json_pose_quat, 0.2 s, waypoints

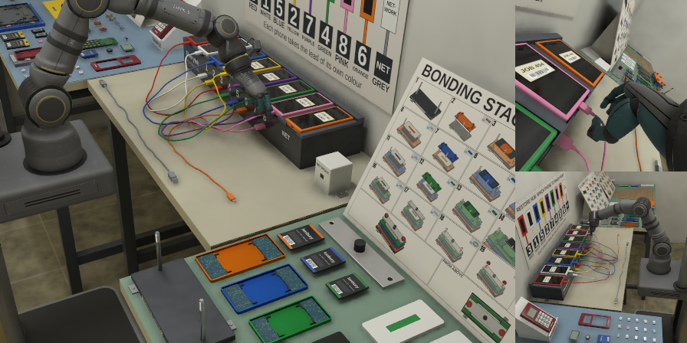R 525 -194 95, 22 -3 -98, 0 -100 3, 11, tips 14 23 91, 15 56 91, 5 36 63. Base. Camera -144 -1395 802, 41 74 -54, 88 -47 2
{"arm": {"position": [0.525, -0.194, 0.095], "rotation": [0.013, 0.994, 0.001, 0.109], "gripper": 0.011, "thumb": [0.014, 0.023, 0.091], "index": [0.015, 0.056, 0.091], "middle": [0.005, 0.036, 0.063]}, "base": [0.000, 0.000, 0.000]}

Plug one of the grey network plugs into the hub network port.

{"arm": {"position": [0.486, -0.195, 0.106], "rotation": [0.018, 0.991, -0.077, 0.107], "gripper": 0.010, "thumb": [0.014, 0.023, 0.090]}}
